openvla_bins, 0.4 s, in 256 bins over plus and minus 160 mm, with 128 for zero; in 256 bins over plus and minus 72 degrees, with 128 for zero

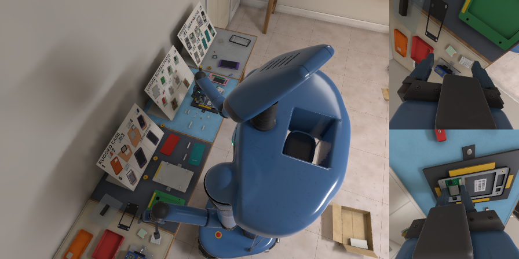R 45 -209 1872, 4 52 85, 93 30 -23, 31. L -222 457 1344, -33 49 81, 94 20 26, 94. Base. Camera 1518, -4 -52 -85

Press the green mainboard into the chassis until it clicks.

128 125 126 128 128 128 0 128 128 128 128 128 128 255 128 128 128
